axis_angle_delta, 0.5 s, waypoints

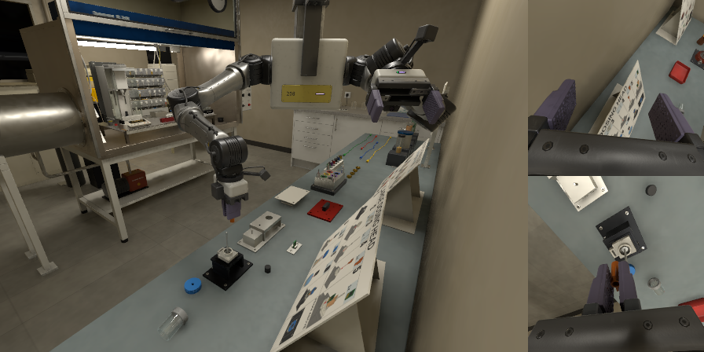R 601 -256 1034, 0 0 -100, 80 60 0, 11. L 704 99 1324, 86 -8 -51, -9 -100 0, 94. Base. Camera 1186 -161 1394, -92 -1 -39, -2 100 1

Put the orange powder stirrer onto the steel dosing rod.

right position: 2.7 -1.3 -0.7; rotation: 0.01 -0.02 1.00 18.2; gripper: 0.0
left position: 0.0 0.0 0.0
base: 0.0 0.0 0.0
